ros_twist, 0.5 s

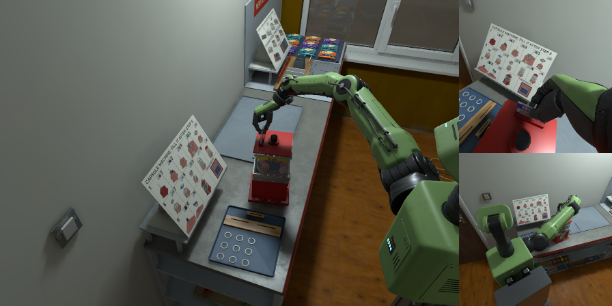R 437 -646 357, 0 27 -96, 99 -12 -3, 0, tips 15 40 125, 24 54 125, 6 54 125, -10 43 56. Base. Camera 447 433 1210, 9 -73 -67, -99 -10 -2

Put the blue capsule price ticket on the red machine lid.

twist: {linear: {x: 0.000, y: 0.000, z: 0.000}, angular: {x: 0.00, y: 0.00, z: 0.00}}
gripper: {position: 0.014}
thumb: {thumb_x: 0.000, thumb_y: -0.032, thumb_z: 0.003}
index: {index_x: 0.002, index_y: 0.021, index_z: 0.002}
middle: {middle_x: 0.000, middle_y: 0.023, middle_z: 0.004}
ring: {ring_x: 0.000, ring_y: 0.000, ring_z: 0.000}
cmd_vel: {linear: {x: 0.000, y: 0.000}, angular: {z: 0.000}}
